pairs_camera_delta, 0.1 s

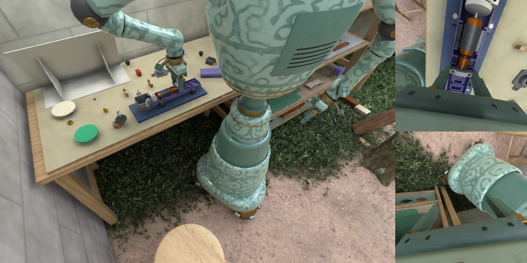R 565 -75 1045, -45 60 66, -56 39 -73, 110. L -92 -212 913, 1 63 77, -53 -65 54, 49. Base. Camera 1408, -1 -64 -77

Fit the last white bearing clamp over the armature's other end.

R: position x=+0 y=+0 z=+0 | L: position x=+0 y=+0 z=+0 rotation rx=+0.0 ry=+0.0 rz=-0.1 grip=-8
